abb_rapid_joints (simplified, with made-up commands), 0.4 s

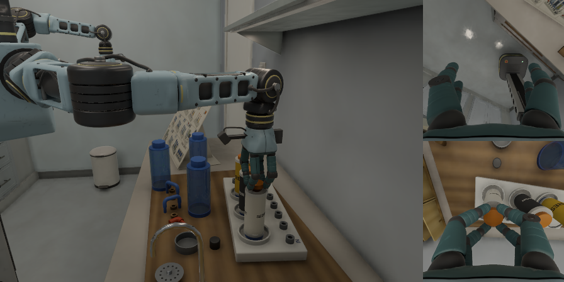R joints 33 88 -34 81 88 -89 -67, 404 -581 183, 1 0 -100, 52 86 0, 8, tips 19 -12 130, 19 13 130, -19 11 131, -19 -12 130. L joints -23 130 27 103 -55 81 -63, 447 319 325, 0 0 -100, 0 -100 0, 112, tips 19 66 131, 19 -66 131, -19 -66 131, -19 66 131. Torso joints 749. Base. Camera -50 -930 470, 63 71 -32, 74 -67 0
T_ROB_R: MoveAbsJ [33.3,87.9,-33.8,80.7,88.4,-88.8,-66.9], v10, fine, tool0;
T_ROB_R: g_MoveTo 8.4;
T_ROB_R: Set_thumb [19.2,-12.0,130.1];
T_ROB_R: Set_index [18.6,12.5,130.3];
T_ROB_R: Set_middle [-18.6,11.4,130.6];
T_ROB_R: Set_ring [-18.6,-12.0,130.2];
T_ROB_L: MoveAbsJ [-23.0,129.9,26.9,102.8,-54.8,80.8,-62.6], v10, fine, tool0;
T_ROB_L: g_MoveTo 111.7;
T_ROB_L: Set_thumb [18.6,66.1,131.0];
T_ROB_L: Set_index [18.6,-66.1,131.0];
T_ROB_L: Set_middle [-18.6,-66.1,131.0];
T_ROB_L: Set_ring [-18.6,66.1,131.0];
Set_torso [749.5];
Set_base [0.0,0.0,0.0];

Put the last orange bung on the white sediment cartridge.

T_ROB_R: MoveAbsJ [33.1,87.9,-34.0,80.7,88.4,-88.4,-66.8], v10, fine, tool0;
T_ROB_R: g_MoveTo 24.5;
T_ROB_R: Set_thumb [18.5,-22.4,130.2];
T_ROB_R: Set_index [18.6,22.1,130.3];
T_ROB_R: Set_middle [-18.6,21.9,130.6];
T_ROB_R: Set_ring [-18.6,-21.5,130.3];
